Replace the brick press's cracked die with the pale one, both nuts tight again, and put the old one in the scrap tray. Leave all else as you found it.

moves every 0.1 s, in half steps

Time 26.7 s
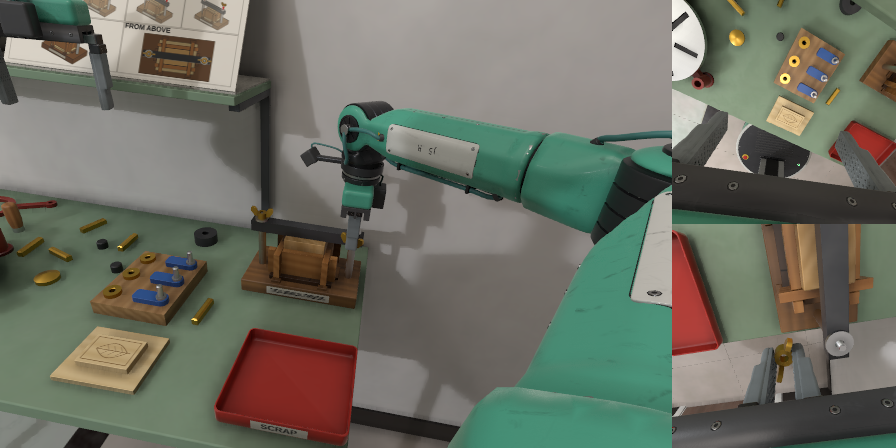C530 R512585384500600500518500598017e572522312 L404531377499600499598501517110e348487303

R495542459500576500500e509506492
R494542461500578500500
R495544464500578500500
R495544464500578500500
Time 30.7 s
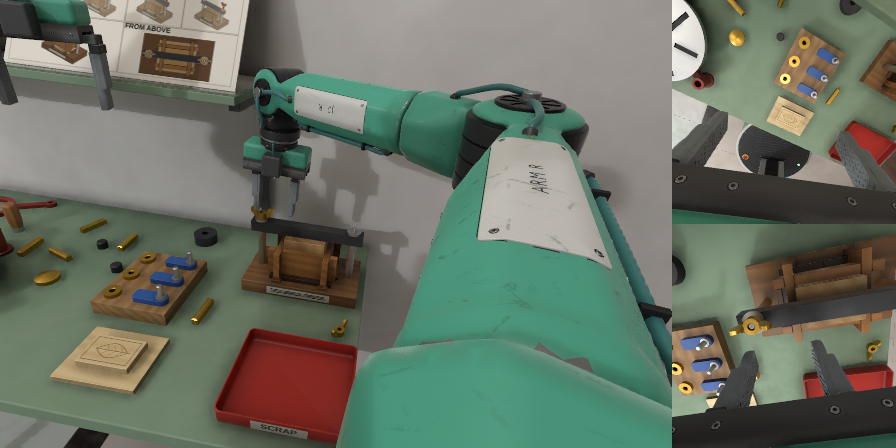C530 R474576398494600500599506487054e544518330 L404531377499600500598501517110e348486303

hold
hold
R500518497
R501536498
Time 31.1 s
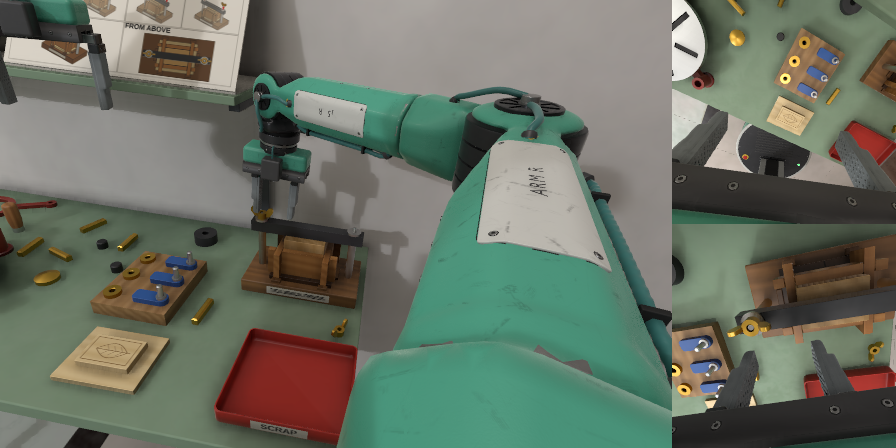C530 R474579398494600501599506487054e544519330 L404531377499600500598501517110e348486303

R513530502500498500500
R527508507
R527496517500496500500
R520496527
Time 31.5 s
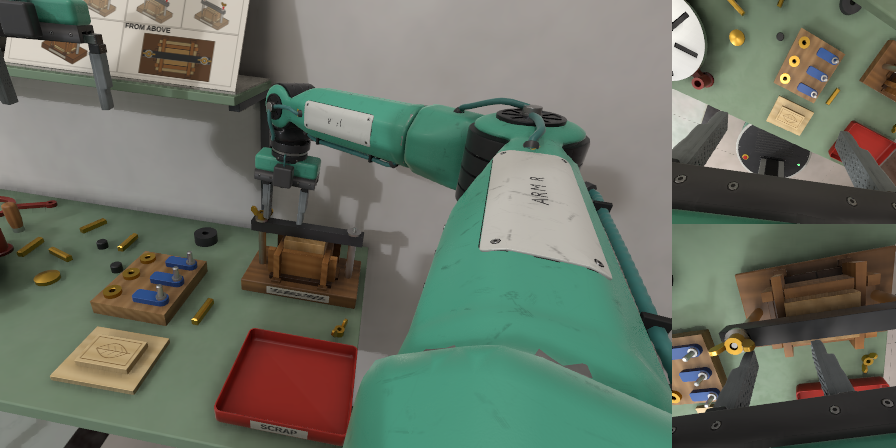C530 R479582401493600500599506489055e545521329 L404530377499600500598501517110e348486303

R505498544500496500500
R492498554
R473498543501498498500
R457496518503496500500
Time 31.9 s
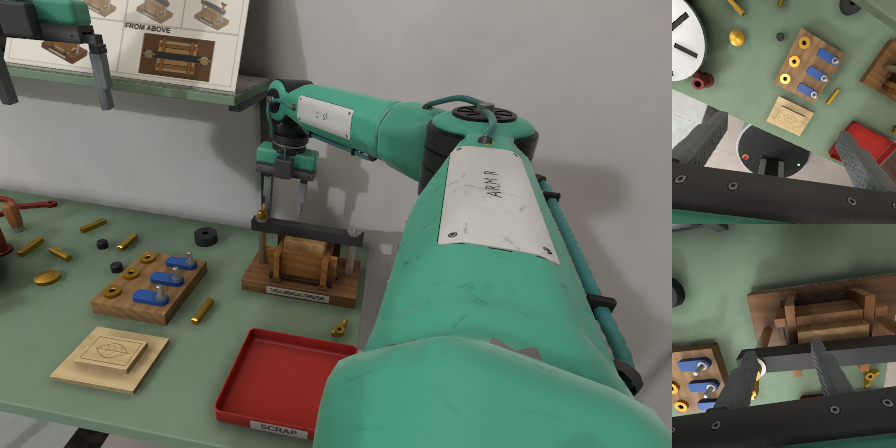C530 R476582410494600499599506492054e536522333 L404531378499600499598501517110e348487304

R455496487503496500500
R461496461503496500500
R480496446
R506496442500496500500
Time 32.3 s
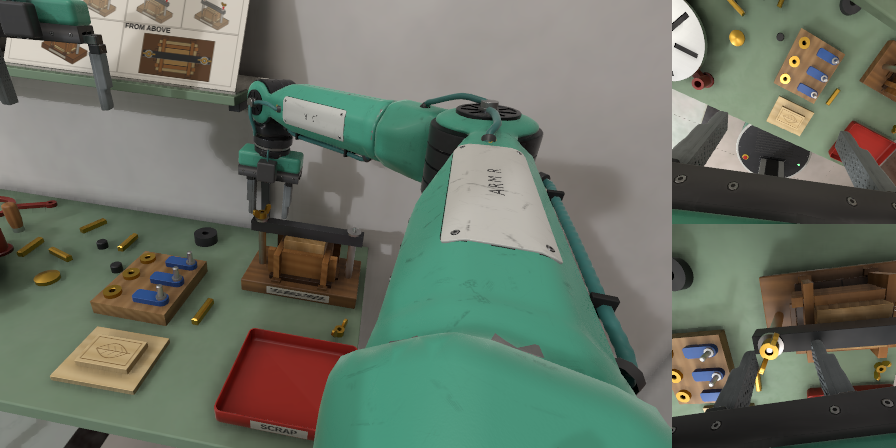C530 R471582402494600501600506495055e537522333 L404531378499600499598501517110e348486303

R531496461500494500500
R545498486
R542498517500496500500
R532498541500496500500
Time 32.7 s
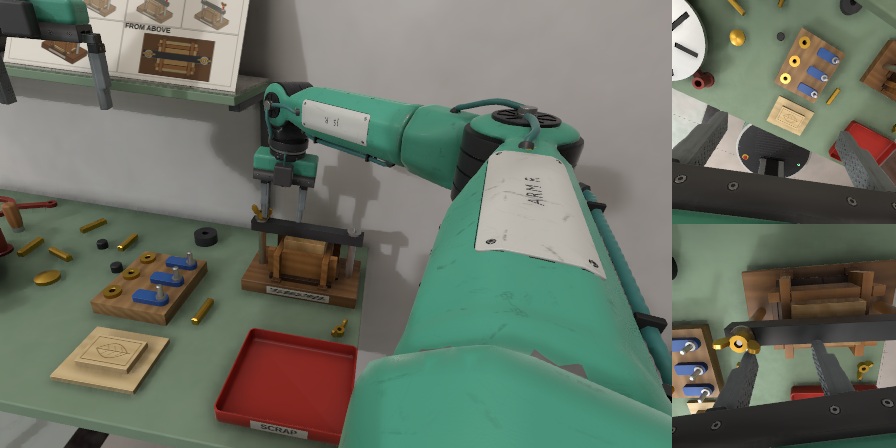C530 R479581402494600501600506499055e545522330 L404530377499600500598501517110e348486303

R505498554500496500500
R483498552500496500500
R462496531501496498500
R453496503
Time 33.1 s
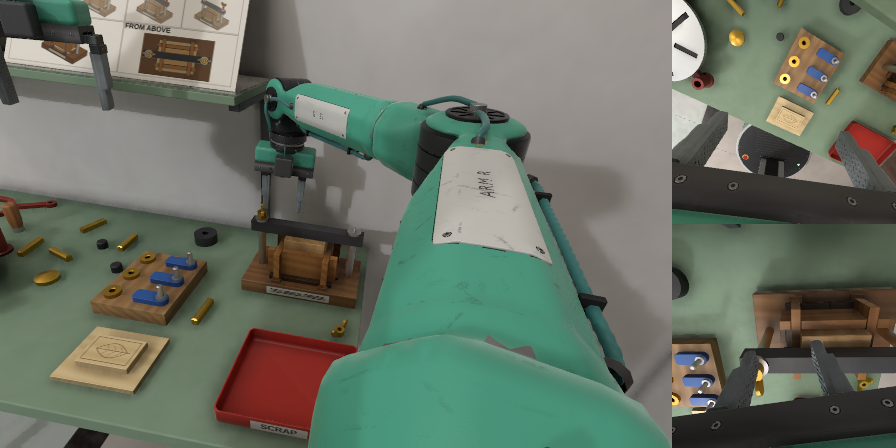C530 R475582411494600500600506502054e535523334 L404531378499600499598501517110e348487304

R457496473503496500500
R471496451e518492493
R497496443502496501500
R522496447500494500500
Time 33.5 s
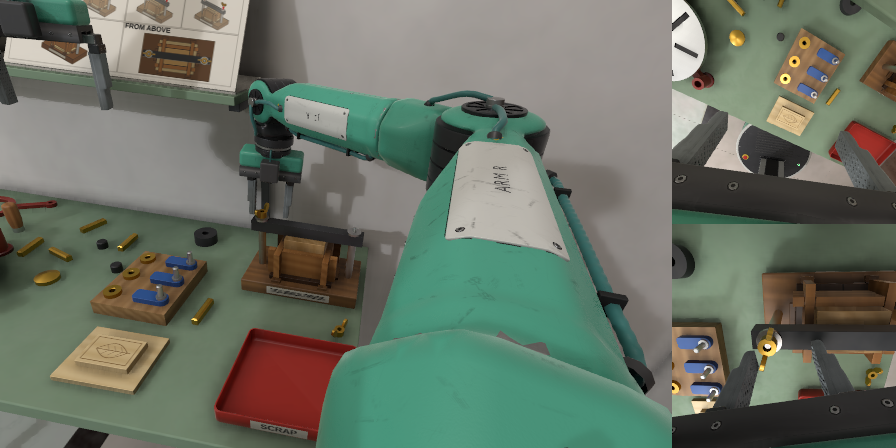C530 R472581402494600501600506504055e539521332 L404531377499600499598501517110e348486303

R537498473
R543498502500496500500
R535498531498496499500
R520498550498496499500
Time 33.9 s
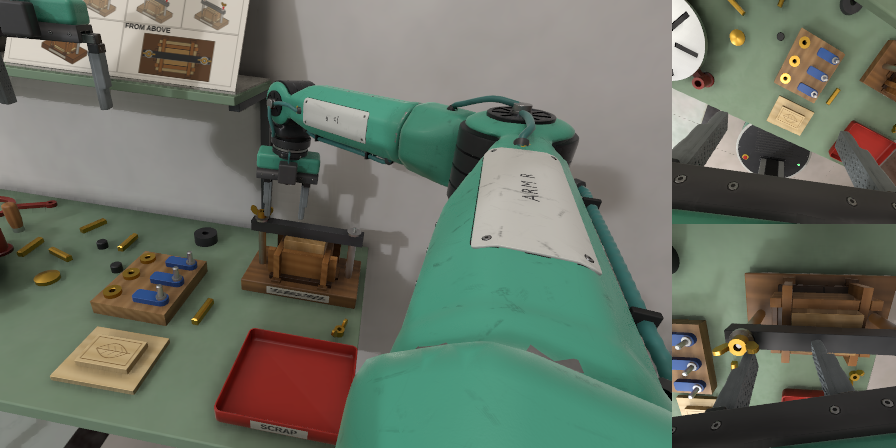C530 R479581404494600500599506508055e543521330 L404530377499600500598501517110e348486303

R492496554500496500500
R471496546503496500500
R455496517
R454496488501496498500
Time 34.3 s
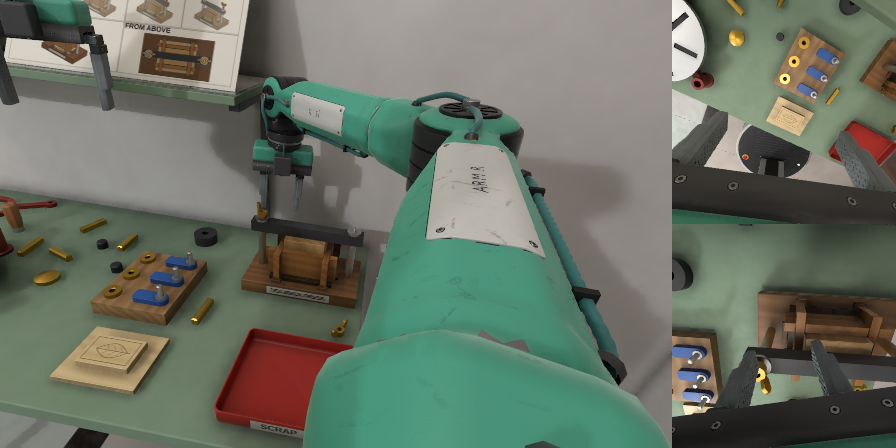C530 R474581411494600500599506511054e533522334 L404531378499600499598501517110e348486304

R466496462
R483496445502496501500
R512498444502496501500
R532498457500496500500
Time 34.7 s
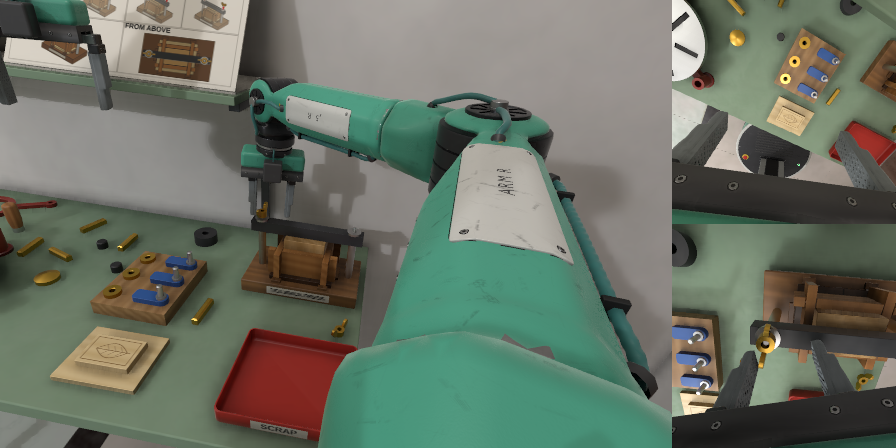C530 R473581402494600501599506514055e539521332 L404531377499600500598501517110e348486303

R542498487499496502500
R541498515499494502500
R526498542498496499500
R507498555500496497500
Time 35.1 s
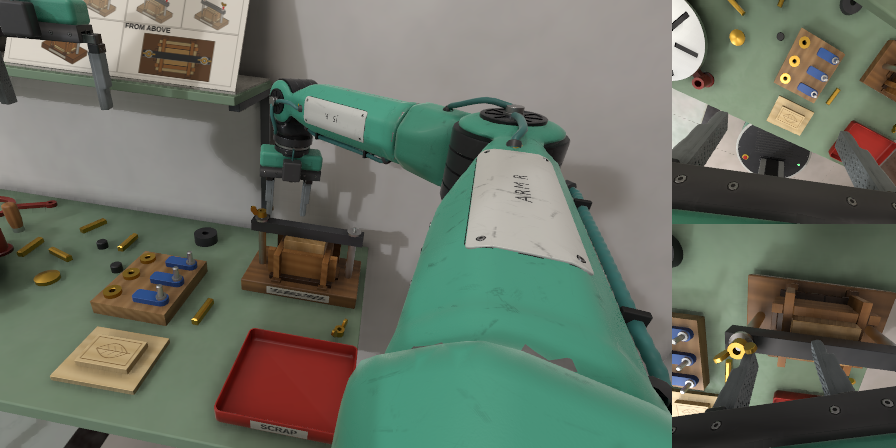C530 R479581406494600500598506518055e542522331 L404530377499600500598501517110e348486303

R479496549501496498500
R461496533
R453496503503496500500
R457496473
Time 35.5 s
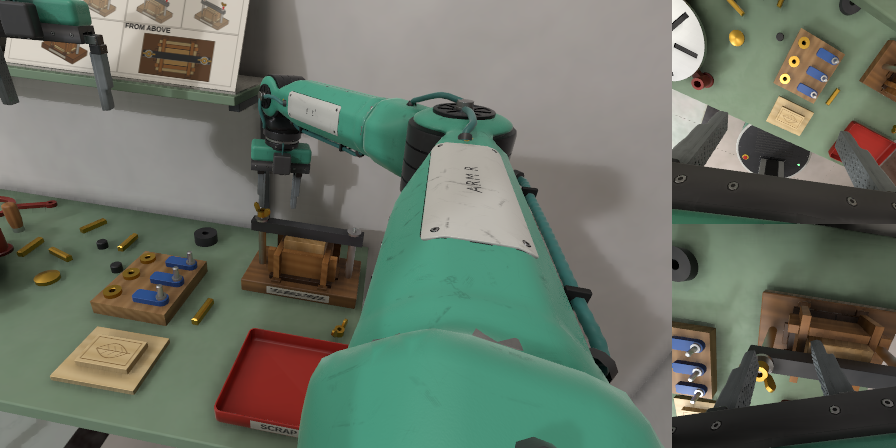C530 R473581411494600500598506520054e532522335 L404531378499600499598501517110e348486304

R474496451502496501500
R494496444502496501500
R504496458
hold
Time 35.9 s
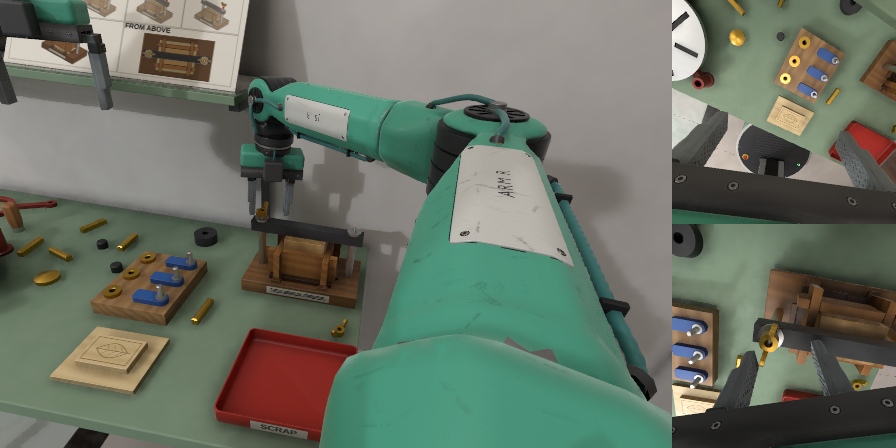C530 R471581402494600501597506522054e539522332 L404530377499600500598501517110e348486303

hold
hold
hold
hold
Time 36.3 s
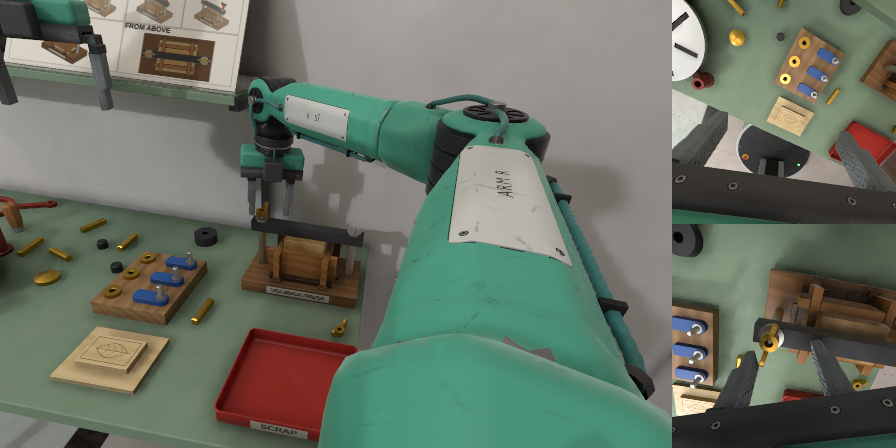C530 R471581403494600501597506522054e539522332 L404531377499600499598501517110e348486303

R484502505
R469508515500500500489
R473510513
R490506503
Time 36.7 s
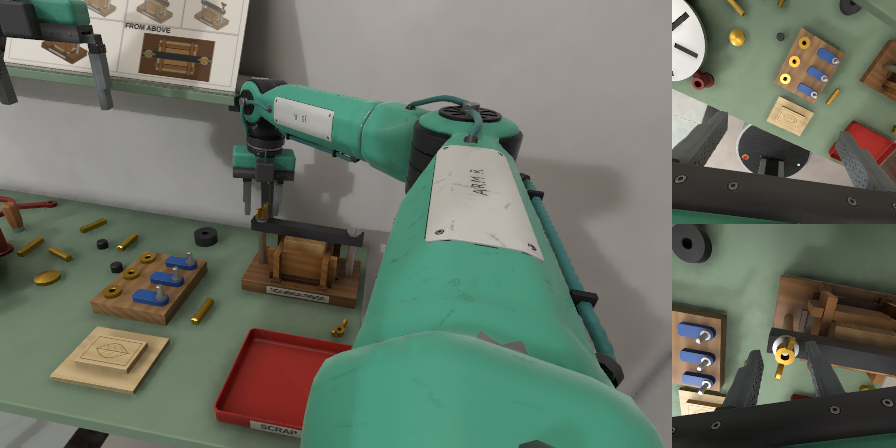C530 R467583405494600500597506522043e534523334 L404531378499600499598501517110e348486303

R500502497
hold
hold
R500498497500500500460
